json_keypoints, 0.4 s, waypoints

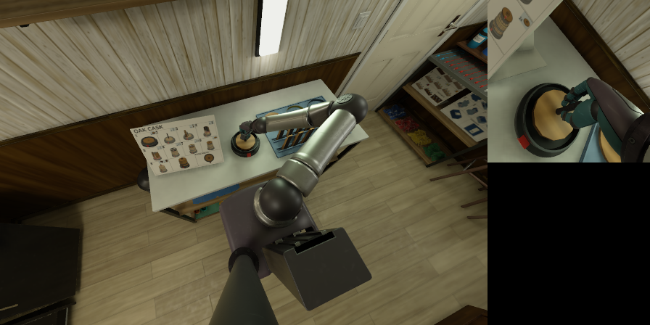R 532 -76 97, 0 0 -100, 95 31 0, 9, tips 15 32 124, 24 55 125, 6 59 126, -10 43 56, -22 42 51. Base. Camera 0 131 919, 41 -15 -90, -35 -94 0
{"arm": {"points": [531.3, -76.1, 217.1, 517.8, -81.0, 97.0, 545.5, -71.8, 97.1], "thumb": [14.9, 32.4, 124.3], "index": [24.1, 54.6, 125.4], "middle": [5.7, 58.7, 125.5], "ring": [-10.4, 43.5, 56.2], "little": [-21.9, 41.7, 50.8]}, "base": [0.0, 0.0, 0.000]}

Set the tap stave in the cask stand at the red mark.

{"arm": {"points": [531.3, -76.1, 217.1, 510.7, -83.3, 97.0, 552.7, -69.4, 97.2], "thumb": [14.9, 27.9, 124.2], "index": [24.0, 66.1, 125.1], "middle": [5.8, 66.2, 125.3], "ring": [-10.4, 41.0, 62.7], "little": [-21.0, 39.2, 57.4]}, "base": [0.0, -0.1, 0.000]}
